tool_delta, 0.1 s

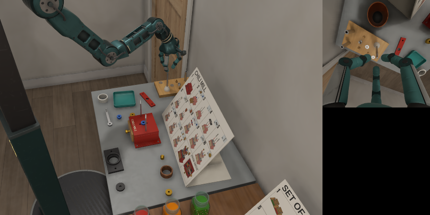R 59 860 1257, 0 100 0, -97 0 -25, 30, tips 0 -23 152, 20 12 152, -20 12 152. Base. Camera 1025, 2 67 74, 100 -3 0

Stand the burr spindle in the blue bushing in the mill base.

R500501506500500500499t500501500i500500500m500500500 B500500500
